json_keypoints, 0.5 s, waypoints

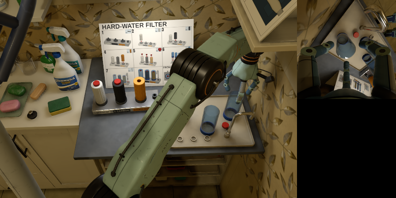R 552 -234 150, -17 -1 -98, -57 81 10, 72, tips 0 -44 147, 38 22 147, -38 22 147. Base. Camera -166 -179 910, 58 27 -77, 37 -93 -4
{"arm": {"points": [573.1, -233.2, 268.4, 578.6, -271.2, 145.8, 526.2, -196.5, 154.6], "thumb": [0.0, -43.8, 146.7], "index": [38.2, 21.7, 146.6], "middle": [-37.8, 21.8, 146.6]}, "base": [0.0, 0.0, 0.000]}

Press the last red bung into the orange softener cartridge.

{"arm": {"points": [573.0, -232.4, 249.8, 578.5, -270.4, 127.3, 526.4, -196.0, 135.8], "thumb": [0.0, -43.9, 146.7], "index": [38.3, 21.7, 146.5], "middle": [-38.0, 22.0, 146.6]}, "base": [-0.4, -0.1, 0.000]}
